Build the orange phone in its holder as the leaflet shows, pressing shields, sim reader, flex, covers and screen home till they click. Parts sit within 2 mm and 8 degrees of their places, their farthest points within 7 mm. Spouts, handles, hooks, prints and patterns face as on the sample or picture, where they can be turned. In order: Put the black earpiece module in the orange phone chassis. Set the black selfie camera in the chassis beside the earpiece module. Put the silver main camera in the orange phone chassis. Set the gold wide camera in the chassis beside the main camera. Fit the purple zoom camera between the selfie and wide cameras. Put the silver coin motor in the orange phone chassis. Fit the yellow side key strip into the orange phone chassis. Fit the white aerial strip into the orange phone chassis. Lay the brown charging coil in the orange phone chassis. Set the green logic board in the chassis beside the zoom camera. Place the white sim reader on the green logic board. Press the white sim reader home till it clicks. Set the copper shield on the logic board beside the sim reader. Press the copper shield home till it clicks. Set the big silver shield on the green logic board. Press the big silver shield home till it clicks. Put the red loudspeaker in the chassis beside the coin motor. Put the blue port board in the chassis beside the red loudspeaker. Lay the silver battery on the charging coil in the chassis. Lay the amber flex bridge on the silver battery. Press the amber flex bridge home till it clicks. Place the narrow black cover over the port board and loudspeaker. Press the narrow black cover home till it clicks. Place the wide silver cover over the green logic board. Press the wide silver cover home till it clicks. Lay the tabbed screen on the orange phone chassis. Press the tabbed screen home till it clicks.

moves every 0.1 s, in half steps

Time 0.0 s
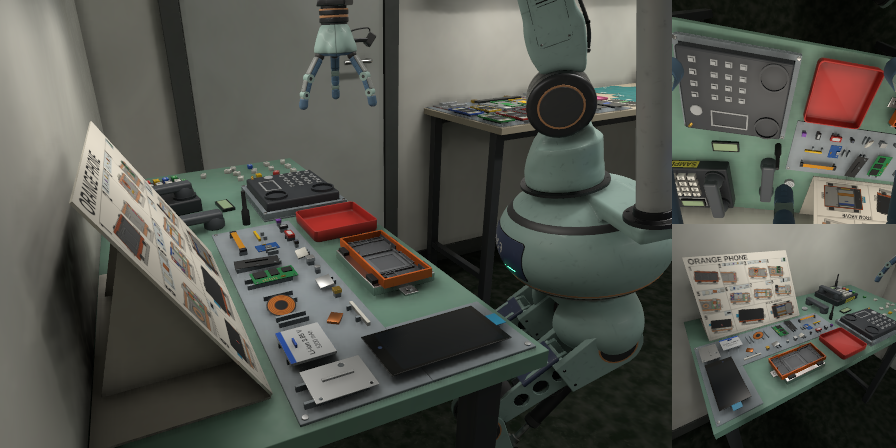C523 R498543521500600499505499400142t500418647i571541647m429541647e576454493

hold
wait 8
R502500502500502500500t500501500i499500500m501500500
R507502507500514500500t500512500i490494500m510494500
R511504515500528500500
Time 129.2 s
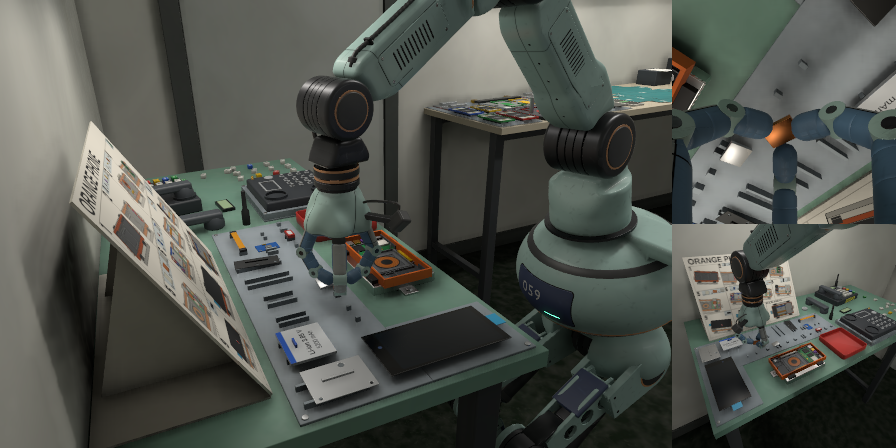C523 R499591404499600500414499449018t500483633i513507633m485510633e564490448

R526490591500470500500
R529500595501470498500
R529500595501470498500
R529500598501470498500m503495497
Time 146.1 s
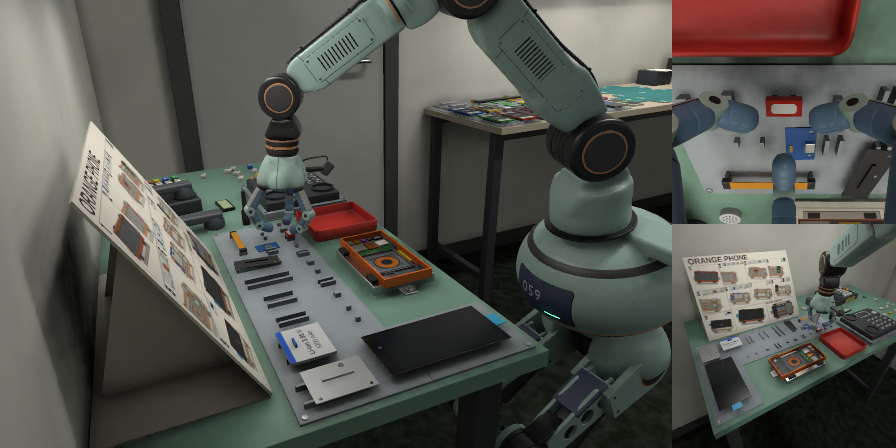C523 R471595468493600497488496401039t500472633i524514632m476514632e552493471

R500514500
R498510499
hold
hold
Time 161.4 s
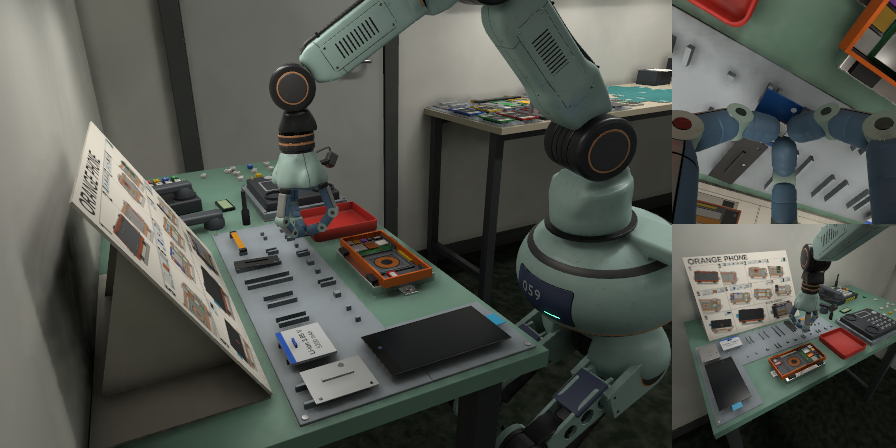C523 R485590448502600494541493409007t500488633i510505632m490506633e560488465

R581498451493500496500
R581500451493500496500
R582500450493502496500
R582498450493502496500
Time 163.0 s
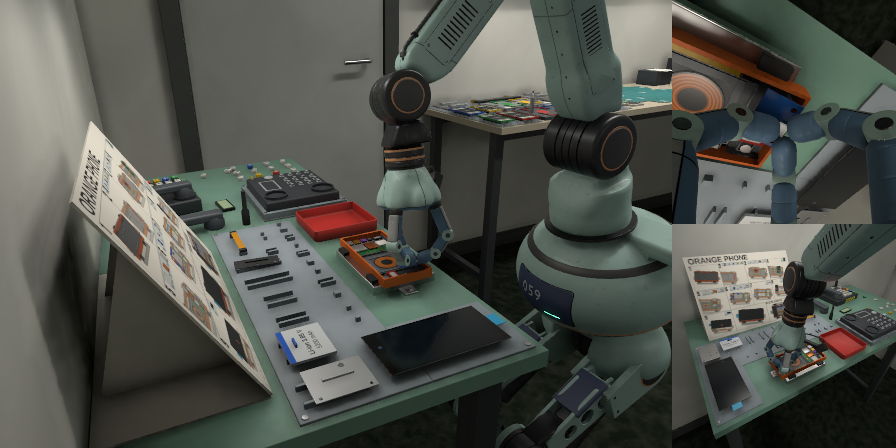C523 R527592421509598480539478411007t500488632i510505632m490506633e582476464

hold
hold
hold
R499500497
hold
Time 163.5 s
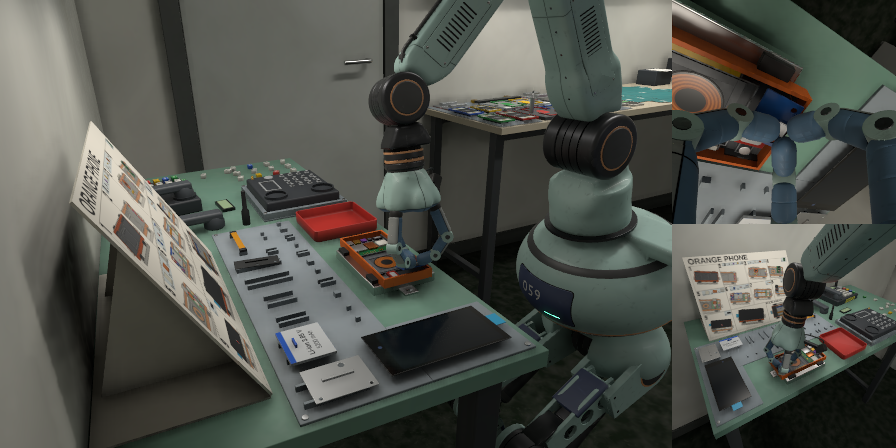C523 R527593421509598480540478411007t500488632i510505632m490506633e581476463

R499500497
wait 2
R499500502
R499500502500502500500
hold
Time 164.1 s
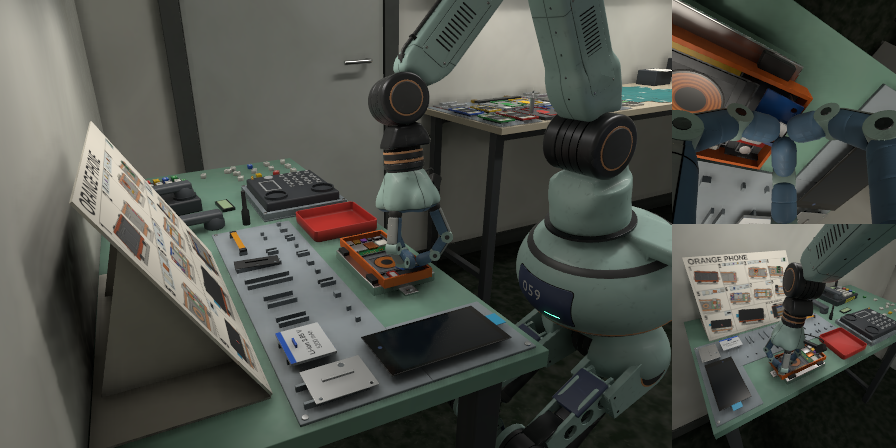C523 R527592421509598480539478411007t500488632i510505632m490506633e581476463

hold
R502500501500502500500
hold
R500500500500502500500
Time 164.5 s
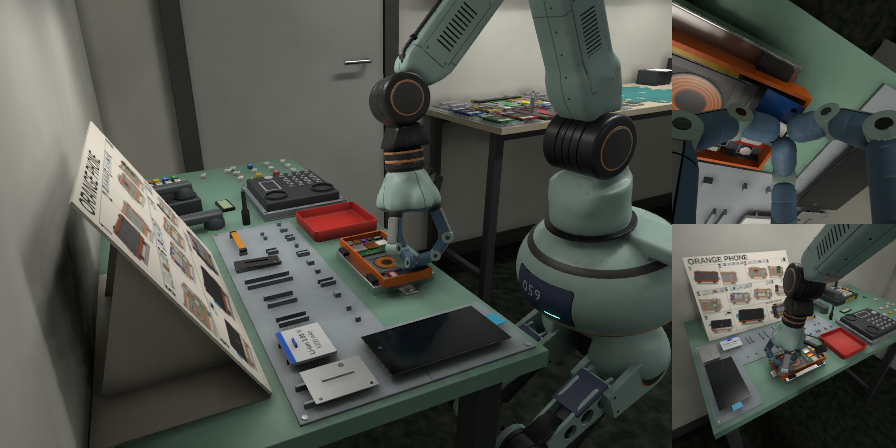C523 R527593421509598480538478410007t500488632i510505632m490506633e582476464

R500500500
hold
hold
hold
R500504500t500505497i496497497m504495497
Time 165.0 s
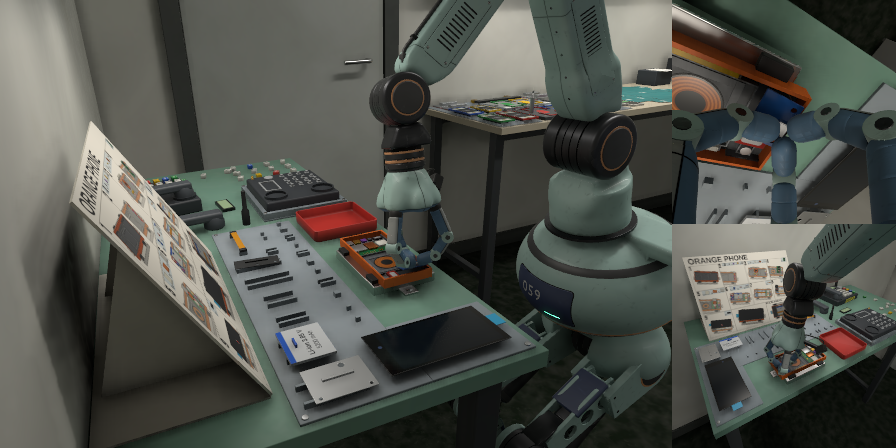C523 R527593421508598480537478410007t500488632i510505632m490506633e582476464

R500508500
R500510500
R500508500
hold
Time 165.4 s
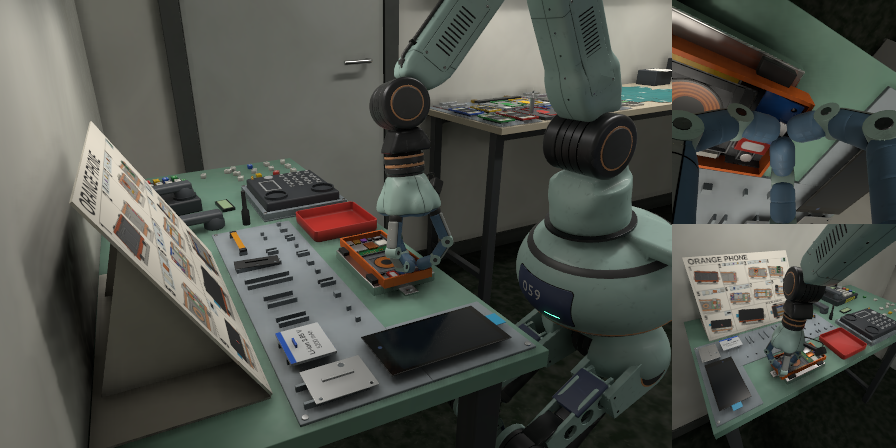C523 R527594421508598480537478410007t500488633i510505633m490505633e581476463

R500502500
hold
hold
Rt500503498i497497498m504498498
Rt500501499i499499499m501499499
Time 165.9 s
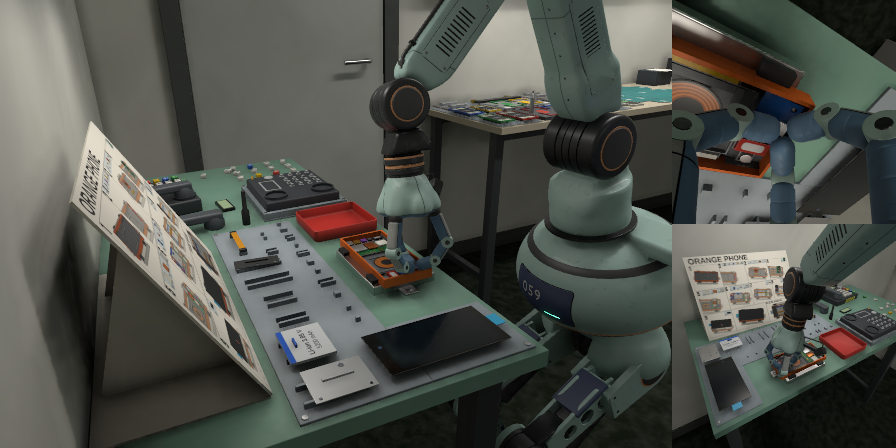C523 R527595421508598480537478410007t500488633i510505633m490505633e580476463

Rt500499500i501501500m499501500
Rt500497500i503502500m497502500
Rt500496500
Rm497502500
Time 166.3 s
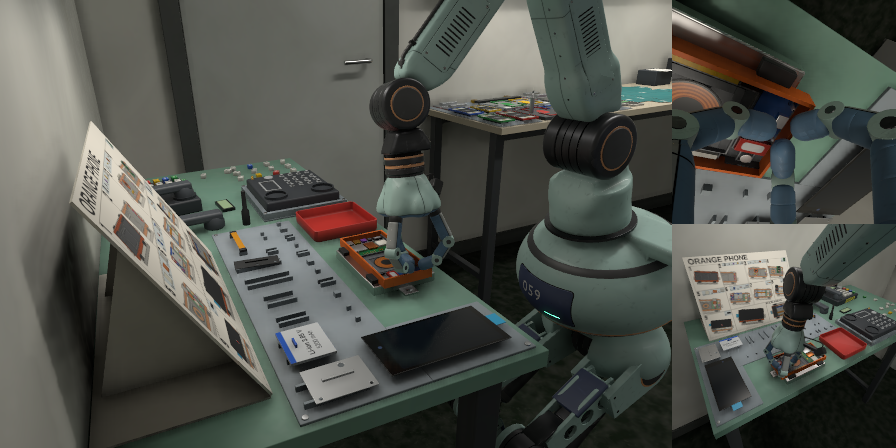C523 R527595421508598480537478410013t500485633i513507633m487506633e580476463

Rt500499500
hold
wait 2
R496484495503510499500t500499500i501501500m500501500
R487470487504520498500
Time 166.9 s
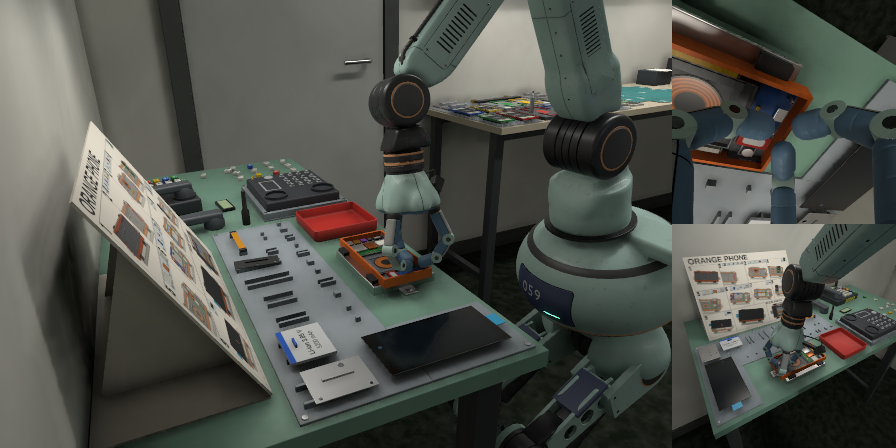C523 R526592420508598481532479408016t500484632i514508633m486508633e581476463

R469476470507536497500
R449488453510550495500
R439496442510554495500
R434498439510558495500
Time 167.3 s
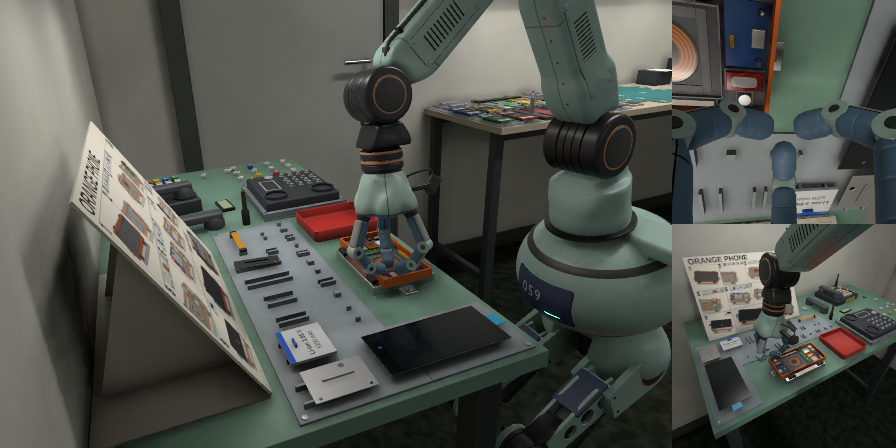C523 R515589410506599486496486401017t500483632i514508633m486508633e575480458

R435500437509558496500
R435502437508556498500
R435500437508558498500
R434500439508558498500
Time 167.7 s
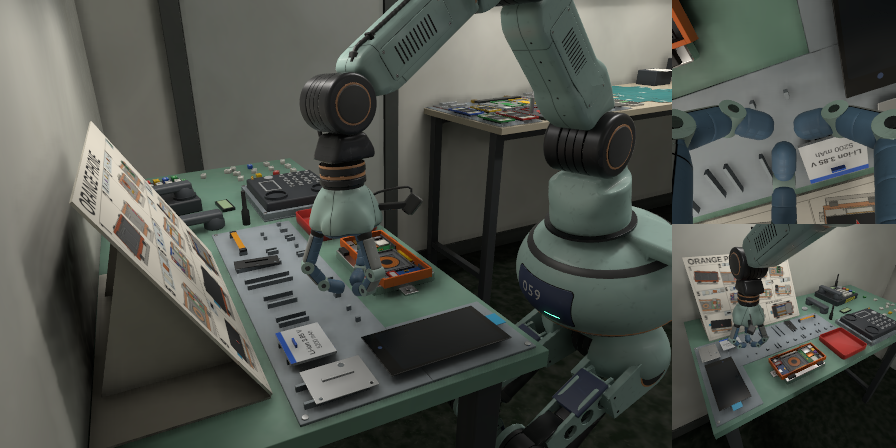C523 R502589398504599491459493409017t500483632i514508633m486508633e564489448

R433500438507558500500
R434502439508558502500
R441504443508558502500
R446510446506558501500
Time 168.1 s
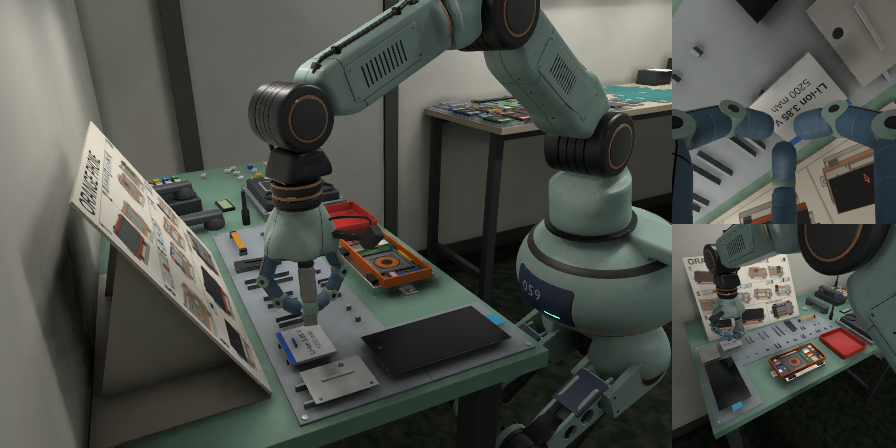C523 R487590384502600497420500440017t500483632i514508633m486508633e554504437

R463518465505550503500
R483524482504538505500
R494516494501522503500
R498506499
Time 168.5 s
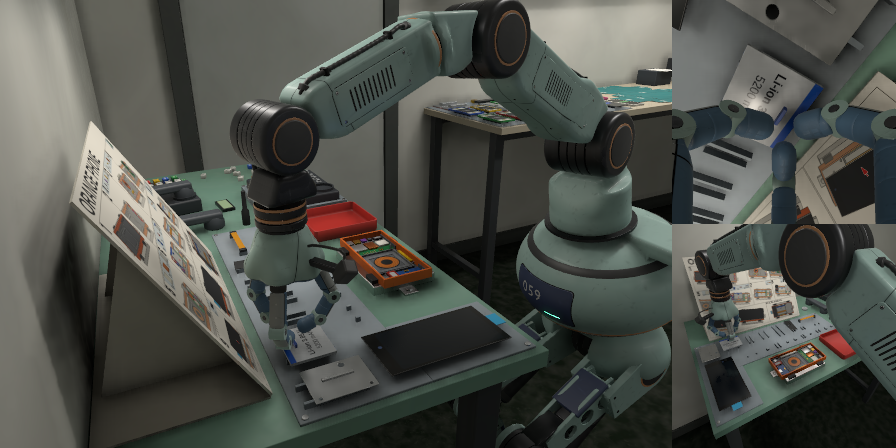C523 R483594380500600500408500460017t500483632i514508633m486508633e550513432

hold
R500500500
hold
R500504500
R500510500
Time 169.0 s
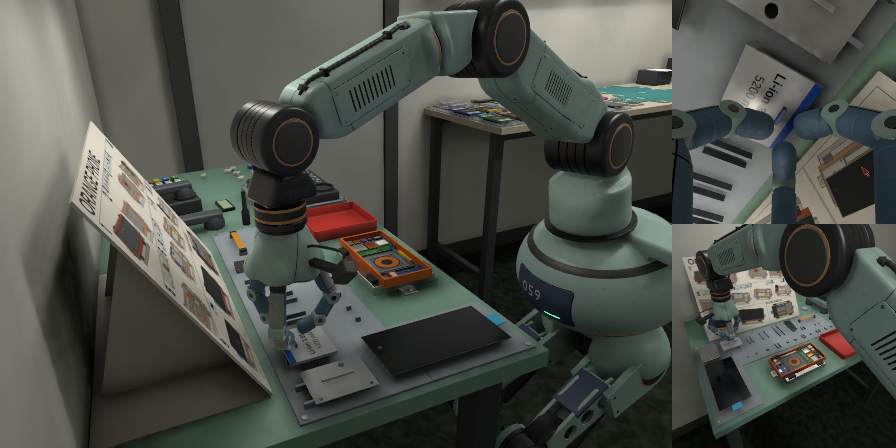C523 R483594380500600499408500461017t500483632i514508633m486508633e550513432

R502514501
R502516501
R500512500
R501510498
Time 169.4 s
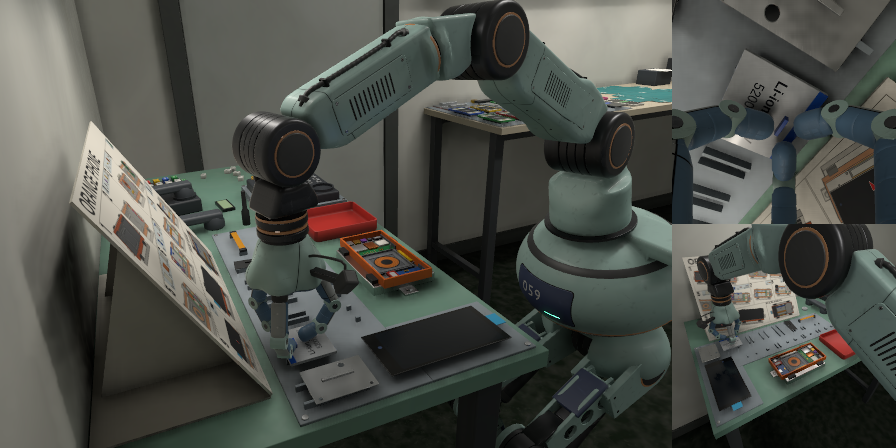C523 R483597380500600499408500461017t500483632i514508633m486508633e550514432

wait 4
R500502500
hold
hold
Rt500505500i496498500m504497500
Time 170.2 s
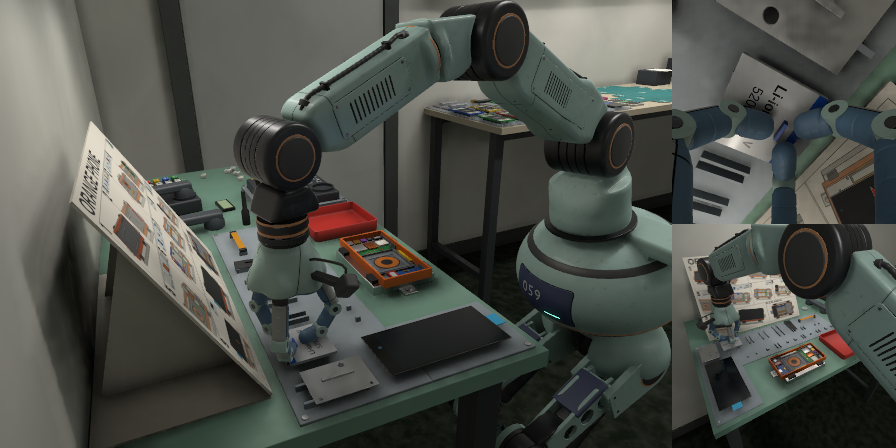C523 R483598380500600499408500460017t500483632i514508633m486508633e550514432

hold
Rt500505500i496497500m505497500
Rt500504500i496497500m505498500
Rt500504500i496497500m501500500
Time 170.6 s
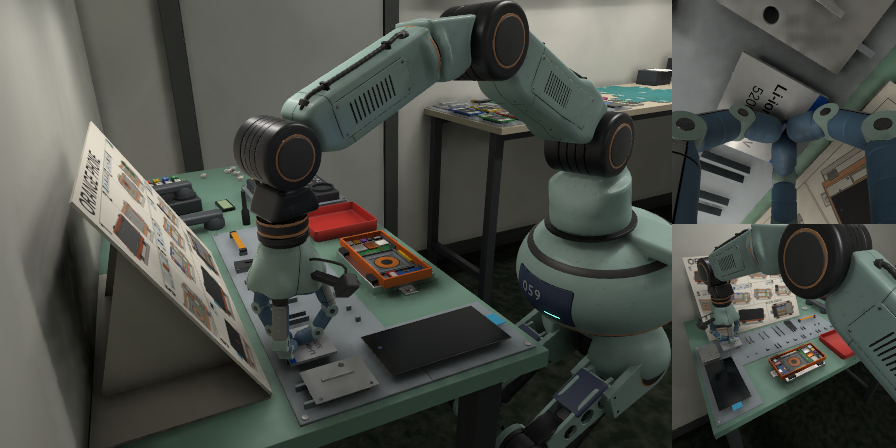C523 R483598380500600499408500460005t500489633i510505633m491505633e550514432

Rt500499500i495498500m499500500
Rt500502498i497498497m503498497
Rt500503497i497497496m505496496
Rm505497497
Rt500504498i496497497
Rm505496497
Rt500505497i495496496
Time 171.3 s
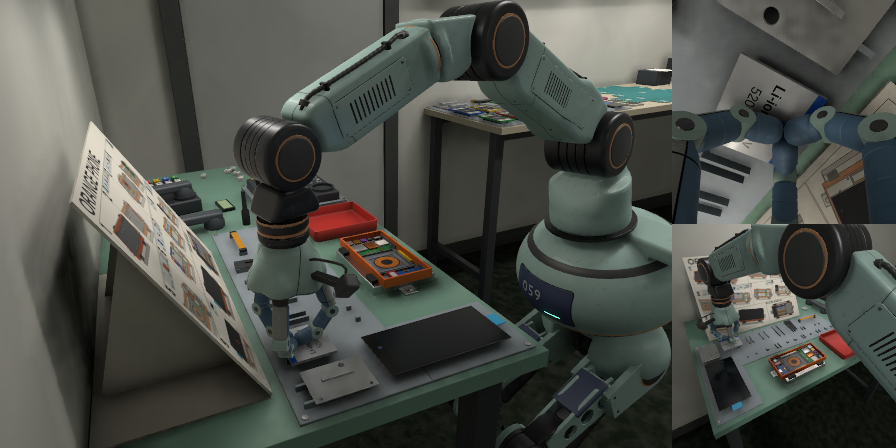C523 R483598380500600499408500460002t500490632i507505632m493505632e550514432

R500498500i494496495m506495495
R501482503
R503462507t500507496i493495494m508494494
R513450524
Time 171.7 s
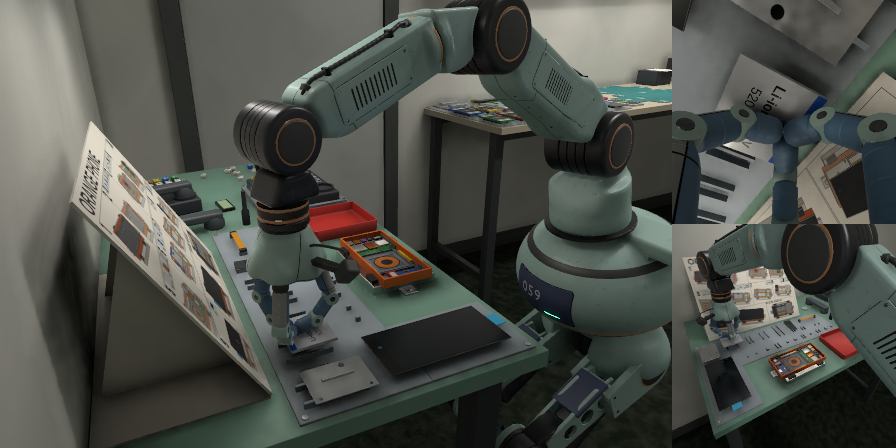C523 R484593381500600499408499460001t500490632i507505632m494505632e551512433

R527450544
R538466565
R546488578
R549498584
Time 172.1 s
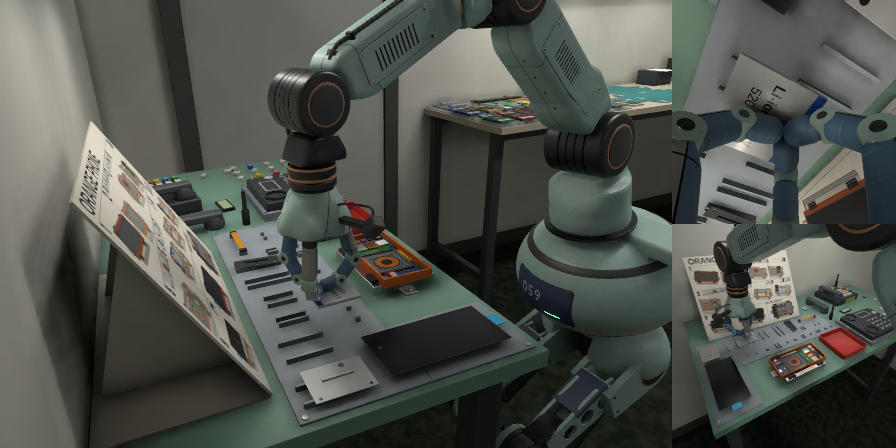C523 R493587396499600499408499461001t500490632i507505632m494505631e559497443

R549498584
R548500586
R548500586
R548500583
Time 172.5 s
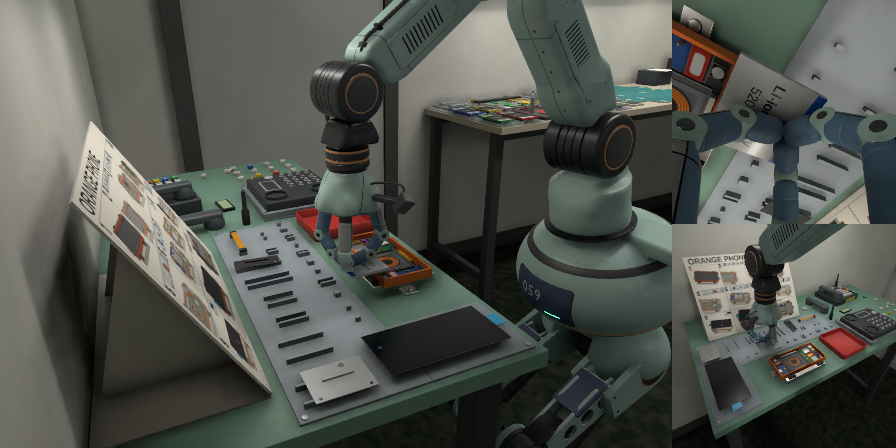C523 R502587413499600499408499461001t500490632i507505632m494505631e569485454

R547500580
R546504578
R542510570
R527520547
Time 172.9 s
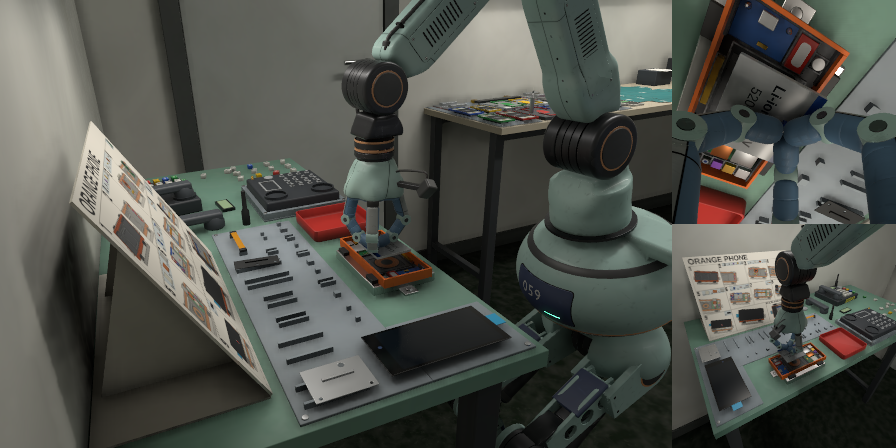C523 R512589430499600499408499461001t500490632i507505632m494505631e578478462

R513528522
R503520507
R500506500
hold
hold
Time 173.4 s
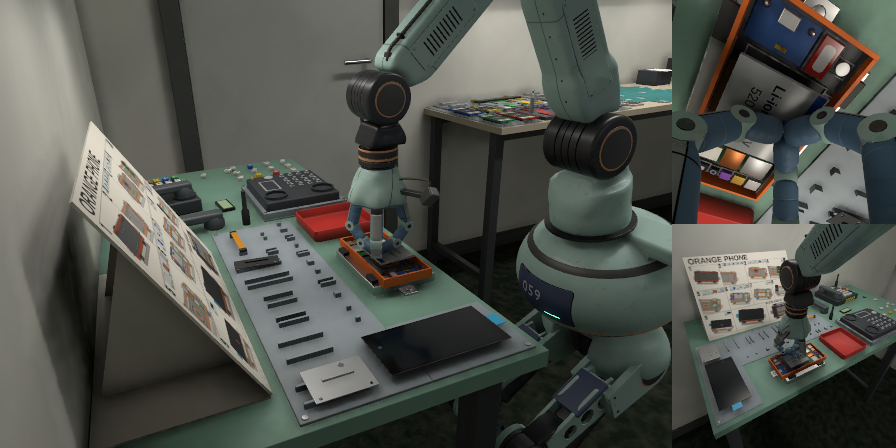C523 R514593433500600499408499461001t500490632i507505632m494505631e577478462

R498506499
R498512499501500503500
R501512498501502505500
R501510498503502507500
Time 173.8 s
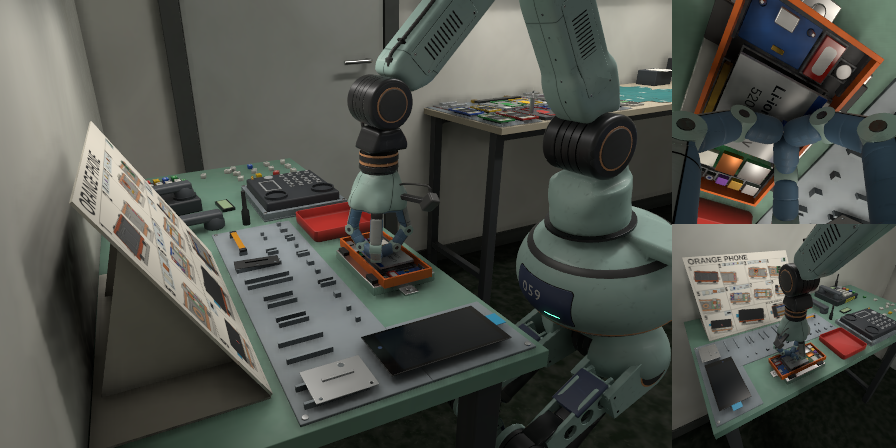C523 R514595432498600500408498461001t500490632i507505632m495505631e577478462

R500506500
R500502500
hold
hold
R500500500501500503500
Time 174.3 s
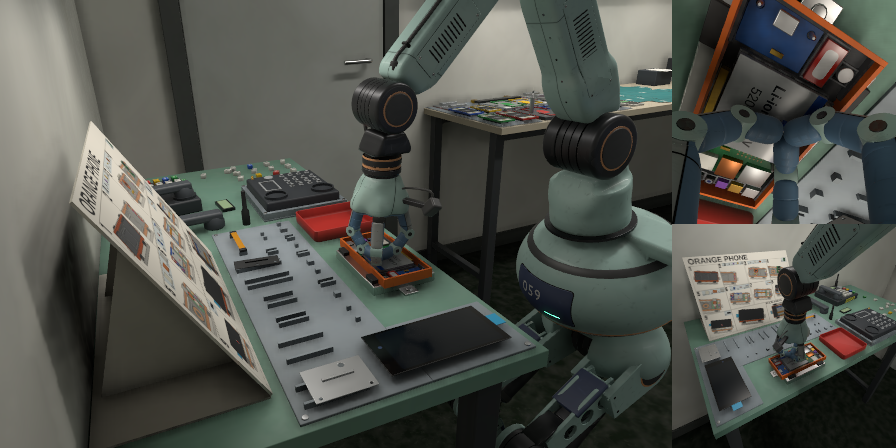C523 R514595432496600501408497462001t500490632i507505632m495505631e577478461

R500500500502500504500
hold
hold
hold
R500502500
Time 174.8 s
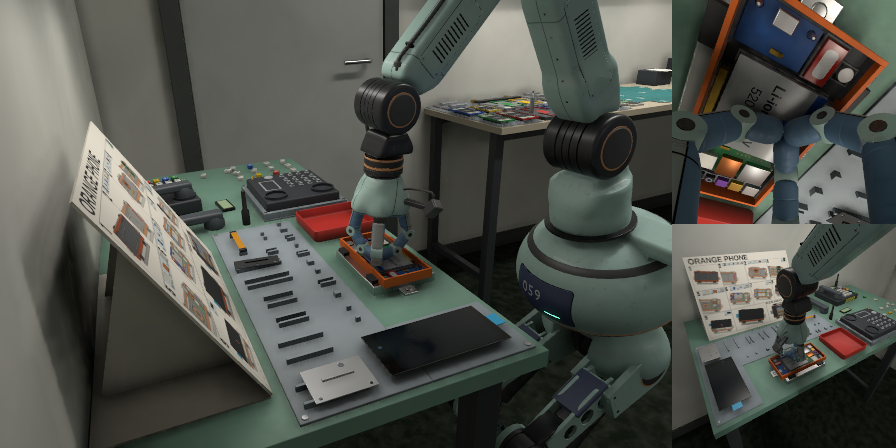C523 R514595432494600502408495462001t500490632i507505632m495505631e577478461

R500504500
hold
hold
hold
Rt500503498i496497497m503497498
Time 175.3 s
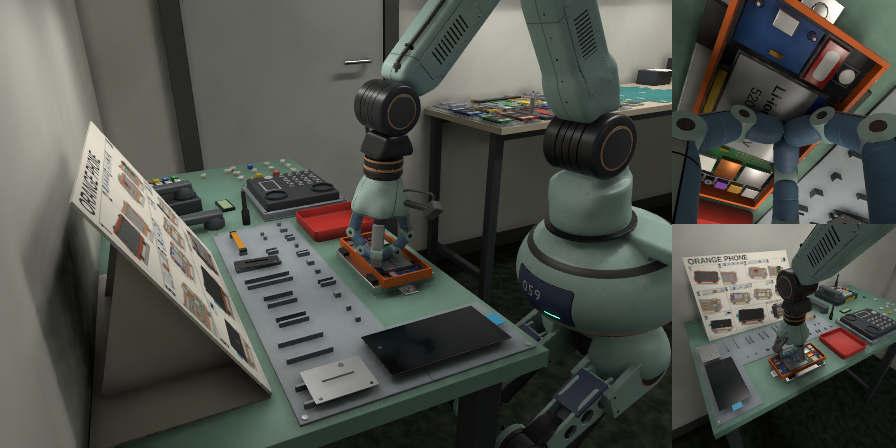C523 R514596432494600502408495462001t500490632i507505632m495505631e577478461

Rt500500499i499500500m501500500
Rt500498500i502501500m498501500
Rt500495500i504502500m496502500
Rt500496501m496502500
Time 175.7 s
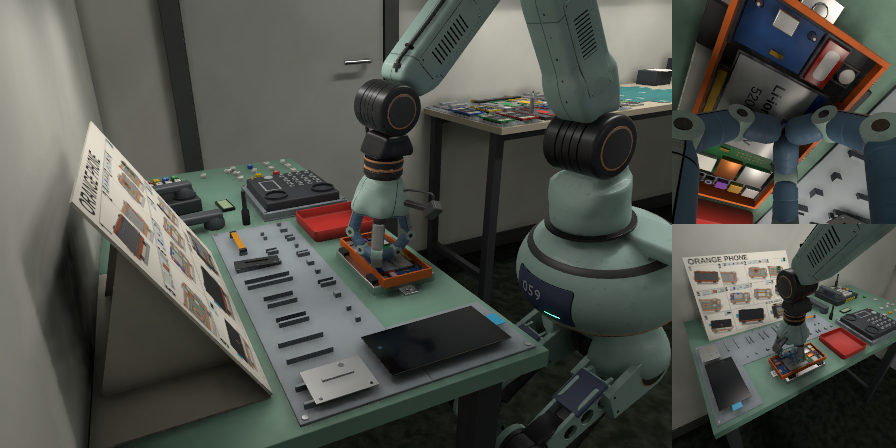C523 R514596432494600502408495462005t500488632i509506632m493506632e577478461

Ri503501500m496502500
hold
Ri502500500m498500501
hold
hold
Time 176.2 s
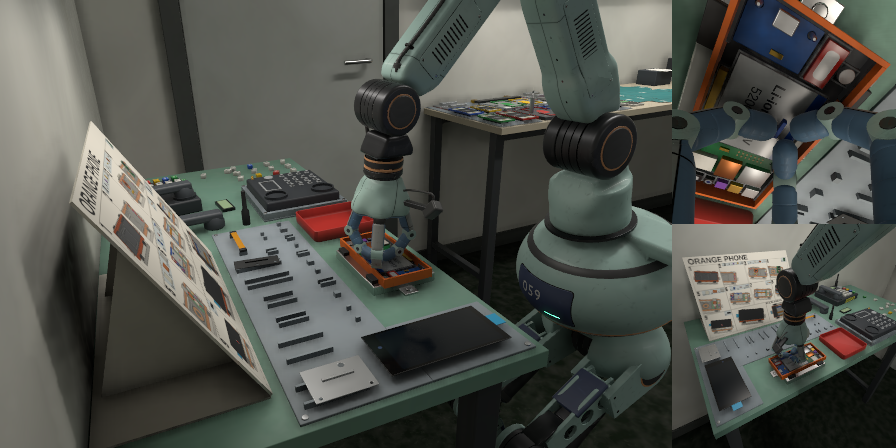C523 R514596432494600502408495462012t500486633i512507632m488507633e577478461

R495482504500502500500t500495500i505503500m495502500
R485464509500504500500
R459468524498510499500m496502500
R431482540498516499500
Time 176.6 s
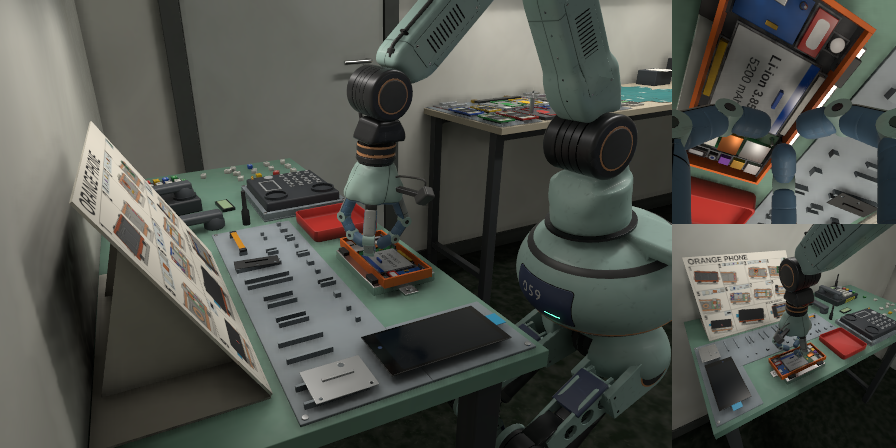C523 R509590435495600502406495465021t500481633i516509632m484509633e577478463

R417496548498516499500
R414500553498516499500
R414500553500516500500
R412500552500518500500
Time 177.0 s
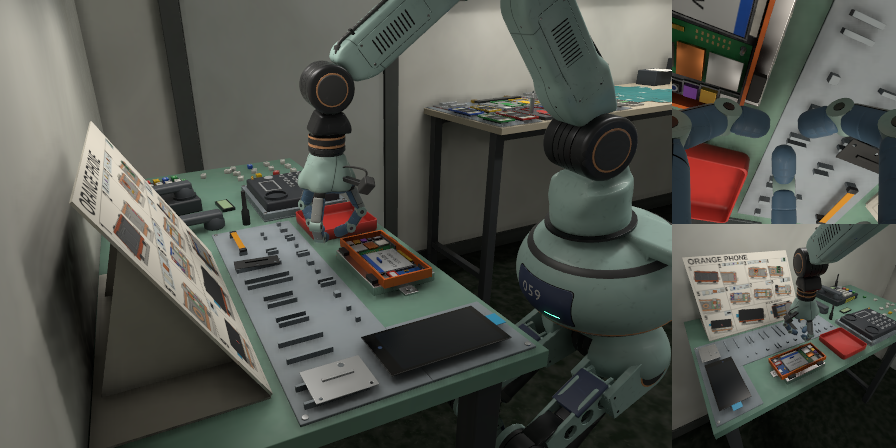C523 R491590446496600501403496477023t500481633i517510632m483509633e566484463

R415502551500518500500
R414502553500516500500
R412500552498516499500
R412500552498516499500
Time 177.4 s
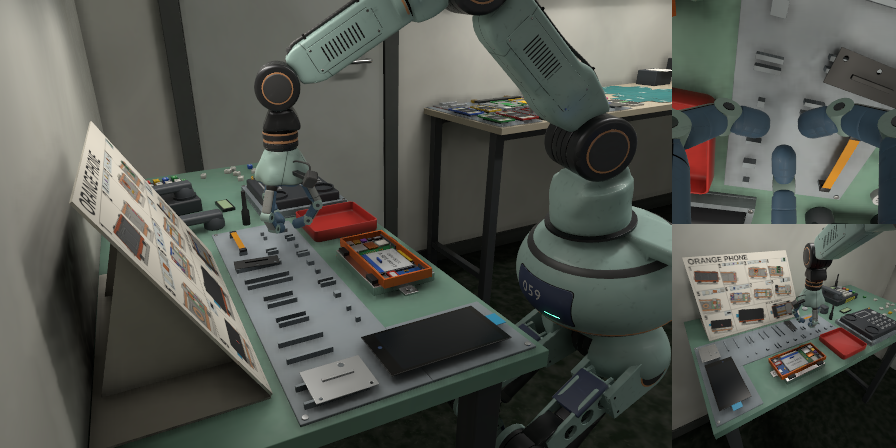C523 R474590457498600500401498489023t500481633i517510632m483510633e552494466

R414502553500516500500
R412502552500518500500
R417504548500518500500
R423508545500516500500
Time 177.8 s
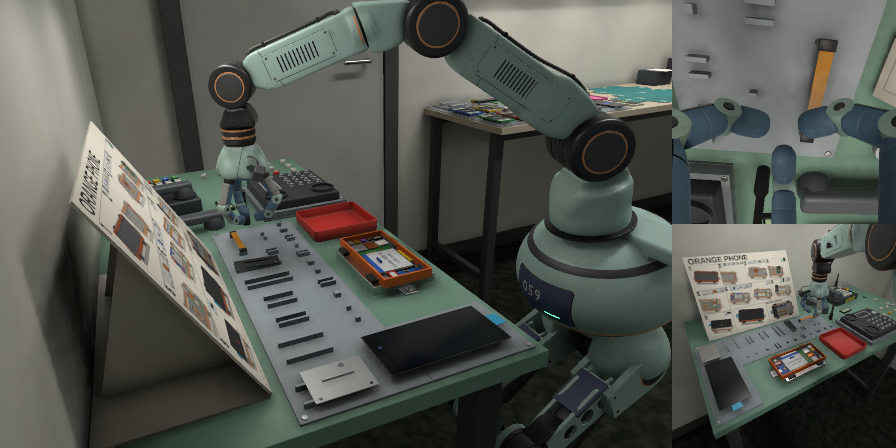C523 R453590469500600500400500503023t500481633i517510632m483510633e538510471

R449520530500514500500
R474528515500510500500
R490520505502506501500
hold
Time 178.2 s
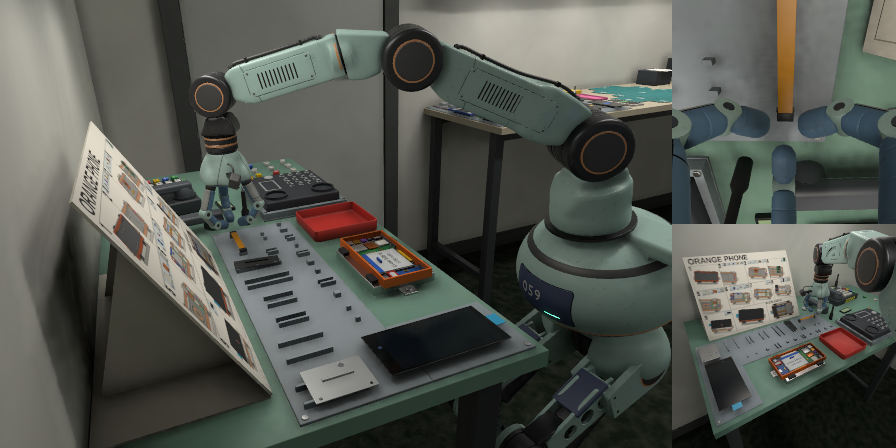C523 R445595474500600500401500511023t500481633i517510632m483510633e531521474

hold
R501498498499500502500
hold
R500500500
